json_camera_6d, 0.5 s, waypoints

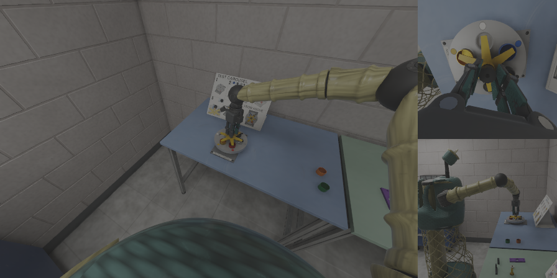R 133 -43 825, 0 70 71, 79 -44 43, 30. Camera 1466, 0 -70 -71
{"arm": {"position": [0.133, -0.043, 0.825], "rotation": [-0.614, -0.563, 0.553, 0.789, -0.439, 0.429], "gripper": 0.030}}

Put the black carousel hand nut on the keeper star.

{"arm": {"position": [0.133, -0.042, 0.827], "rotation": [-0.084, -0.711, 0.698, 0.996, -0.060, 0.059], "gripper": 0.019}}
